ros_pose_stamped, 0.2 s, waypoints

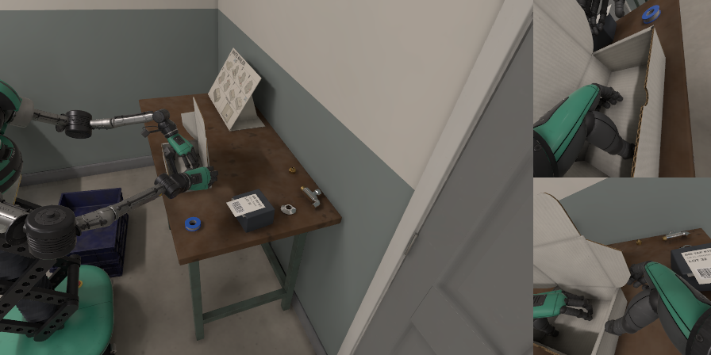R 658 -67 996, 8 81 -58, 100 -6 5, 80, tips 15 0 124, 21 96 125, 4 94 125, -12 95 122, -27 92 108. L 625 110 896, 1 -2 -100, -57 82 -2, 92, tips 15 7 124, 21 -99 125, 3 -102 125, -13 -100 121, -27 -98 105. Base. Camera 489 -1038 1771, 32 71 -63, 93 -35 8
right_pose: {position: {x: 0.6585, y: -0.0665, z: 0.9956}, orientation: {x: -0.639, y: -0.616, z: -0.351, w: 0.299}}
right_gripper: {position: 0.0804}
right_thumb: {thumb_x: 0.0149, thumb_y: -0.0001, thumb_z: 0.1244}
right_index: {index_x: 0.0209, index_y: 0.0961, index_z: 0.1250}
right_middle: {middle_x: 0.0040, middle_y: 0.0943, middle_z: 0.1253}
right_ring: {ring_x: -0.0125, ring_y: 0.0948, ring_z: 0.1216}
right_little: {little_x: -0.0266, little_y: 0.0919, little_z: 0.1081}
left_pose: {position: {x: 0.6246, y: 0.1101, z: 0.8958}, orientation: {x: -0.297, y: 0.955, z: -0.009, w: 0.002}}
left_gripper: {position: 0.0921}
left_thumb: {thumb_x: 0.0153, thumb_y: 0.0068, thumb_z: 0.1242}
left_index: {index_x: 0.0210, index_y: -0.0991, index_z: 0.1255}
left_middle: {middle_x: 0.0035, middle_y: -0.1015, middle_z: 0.1248}
left_ring: {ring_x: -0.0127, ring_y: -0.0998, ring_z: 0.1214}
left_little: {little_x: -0.0274, little_y: -0.0984, little_z: 0.1055}
base: {forward: 0.0000, left: 0.0000, turn_left: 0.000}

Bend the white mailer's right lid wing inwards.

right_pose: {position: {x: 0.6301, y: -0.0331, z: 0.9949}, orientation: {x: -0.640, y: -0.626, z: -0.340, w: 0.287}}
right_gripper: {position: 0.0790}
right_thumb: {thumb_x: 0.0149, thumb_y: 0.0002, thumb_z: 0.1244}
right_index: {index_x: 0.0210, index_y: 0.0917, index_z: 0.1255}
right_middle: {middle_x: 0.0039, middle_y: 0.0959, middle_z: 0.1253}
right_ring: {ring_x: -0.0125, ring_y: 0.0946, ring_z: 0.1216}
right_little: {little_x: -0.0276, little_y: 0.0953, little_z: 0.1065}
left_pose: {position: {x: 0.6233, y: 0.1118, z: 0.8842}, orientation: {x: -0.294, y: 0.956, z: -0.004, w: -0.005}}
left_gripper: {position: 0.0769}
left_thumb: {thumb_x: 0.0154, thumb_y: -0.0003, thumb_z: 0.1253}
left_index: {index_x: 0.0210, index_y: -0.0990, index_z: 0.1255}
left_middle: {middle_x: 0.0046, middle_y: -0.0963, middle_z: 0.1261}
left_ring: {ring_x: -0.0127, ring_y: -0.0995, ring_z: 0.1214}
left_little: {little_x: -0.0278, little_y: -0.0989, little_z: 0.1047}
base: {forward: -0.0001, left: 0.0002, turn_left: 0.000}
